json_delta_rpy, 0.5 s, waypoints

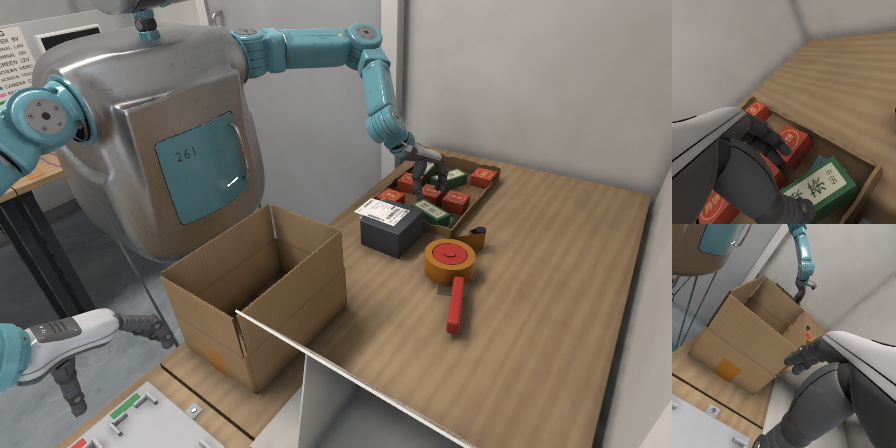R 404 -390 204, 0 18 -98, 14 97 18, 96, tips 15 -12 123, 21 106 124, 4 106 125. L 482 388 91, 20 -8 -98, -37 -93 0, 54, tips 15 -12 124, 21 -81 126, 5 -81 126. Base. Camera 842 -489 645, -50 65 -57, 82 57 -6

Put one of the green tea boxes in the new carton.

{"right": {"rotation": {"roll": 0.3, "pitch": -0.2, "yaw": 0.0}, "thumb": {"thumb_x": 0.0, "thumb_y": -0.3, "thumb_z": 0.1}, "index": {"index_x": 0.1, "index_y": -0.1, "index_z": 0.0}, "middle": {"middle_x": 0.1, "middle_y": 0.2, "middle_z": 0.0}}, "left": {"position": {"x": -0.4, "y": -1.1, "z": -59.9}, "rotation": {"roll": 0.0, "pitch": 0.1, "yaw": -0.1}, "thumb": {"thumb_x": 0.1, "thumb_y": 0.3, "thumb_z": 0.0}, "index": {"index_x": 0.0, "index_y": -0.2, "index_z": 0.0}}, "base": {"forward": 0.0, "left": -0.1, "turn_left": 0.0}}
